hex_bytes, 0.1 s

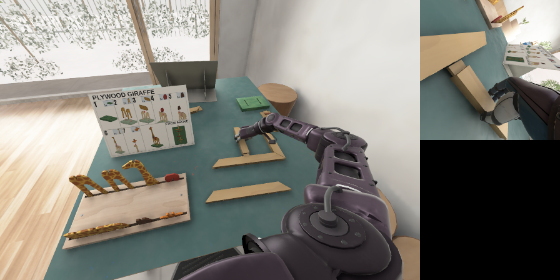R 174 564 503, -5 93 36, -100 -2 -9, 30, tips 11 25 106, 20 67 107, 2 67 107, -8 34 55, -18 32 50. Base. Head -24 48. Camera 1382, 0 75 67, 100 0 0

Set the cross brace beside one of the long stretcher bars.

80B8027FC800800800D07800800800800800800800800800800800800800800800800800800800800
